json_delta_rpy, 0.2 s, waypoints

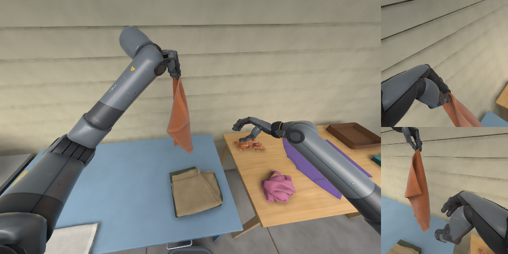R 542 -225 1265, 6 61 -79, 94 24 26, 44, tips 17 17 124, 26 77 125, 6 77 125, -15 77 121. L 695 57 1478, 33 -26 -91, -90 21 -39, 0, tips 15 -36 124, 24 -50 125, 6 -50 125, -13 -48 121. Base. Head 0 43. Camera 133 0 1687, 73 0 -68, 0 -100 0

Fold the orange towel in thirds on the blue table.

{"right": {"position": {"x": -0.2, "y": 0.0, "z": 0.1}, "thumb": {"thumb_x": 0.1, "thumb_y": 0.2, "thumb_z": 0.0}, "index": {"index_x": 0.3, "index_y": 0.0, "index_z": 0.0}, "middle": {"middle_x": 0.0, "middle_y": 0.1, "middle_z": 0.0}, "ring": {"ring_x": -0.4, "ring_y": 0.0, "ring_z": 0.0}}, "left": {"position": {"x": -0.2, "y": 0.0, "z": 0.3}, "thumb": {"thumb_x": 5.2, "thumb_y": -32.0, "thumb_z": -14.2}, "index": {"index_x": -1.8, "index_y": 18.6, "index_z": -8.3}, "middle": {"middle_x": 0.0, "middle_y": 9.8, "middle_z": -5.1}, "ring": {"ring_x": -0.4, "ring_y": 0.1, "ring_z": 0.0}}}
